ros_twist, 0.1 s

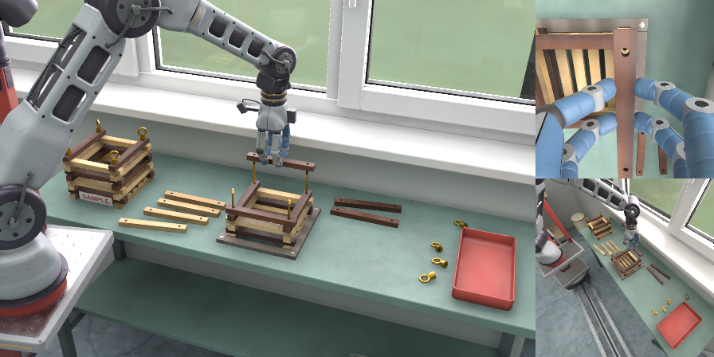R 748 434 873, 0 1 -100, 18 98 1, 12, tips 19 -13 146, 18 15 145, -18 14 146, -18 -14 145. Base. Camera 932 -828 1584, -13 85 -52, 99 16 0

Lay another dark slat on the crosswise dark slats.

twist: {linear: {x: 0.003, y: 0.001, z: -0.031}, angular: {x: 0.00, y: 0.00, z: 0.00}}
gripper: {position: 0.000}
thumb: {thumb_x: 0.000, thumb_y: 0.000, thumb_z: 0.000}
index: {index_x: 0.000, index_y: 0.000, index_z: 0.000}
middle: {middle_x: 0.000, middle_y: 0.000, middle_z: 0.000}
ring: {ring_x: 0.000, ring_y: 0.000, ring_z: 0.000}
cmd_vel: {linear: {x: 0.000, y: 0.000}, angular: {z: 0.00}}
